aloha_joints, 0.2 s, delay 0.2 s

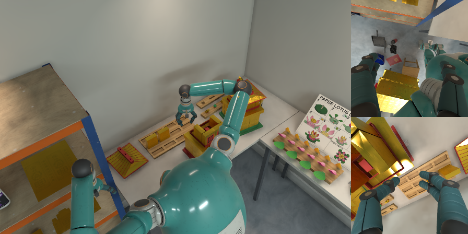R joints 126 95 -107 117 109 -79 -12, 406 -335 1010, 0 2 -100, 59 81 1, 40, tips 0 -29 145, 12 29 147, -12 28 146. L joints 75 137 -20 127 -35 105 -56, 199 349 1200, 0 0 -100, 0 -100 0, 126, tips 0 75 145, 12 -74 147, -12 -74 147. Torso joints 455. Base. Camera -486 482 2268, 54 -45 -71, -68 -73 -5
[1.312, 2.384, -0.354, 2.211, -0.608, 1.825, -0.977, 1.00, 0.000, 0.075, 0.145, 0.012, -0.074, 0.147, -0.012, -0.074, 0.147, 2.196, 1.655, -1.874, 2.035, 1.896, -1.387, -0.214, 0.32, 0.000, -0.029, 0.145, 0.012, 0.029, 0.147, -0.012, 0.028, 0.146, 0.455, 0.000, 0.000, 0.000]

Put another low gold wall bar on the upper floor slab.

[1.307, 2.380, -0.356, 2.213, -0.611, 1.822, -0.976, 1.00, 0.000, 0.075, 0.145, 0.012, -0.074, 0.147, -0.012, -0.074, 0.147, 2.111, 1.475, -1.922, 1.879, 1.876, -1.258, 0.057, 0.32, 0.000, -0.029, 0.145, 0.012, 0.029, 0.147, -0.012, 0.028, 0.146, 0.456, 0.000, 0.000, 0.000]
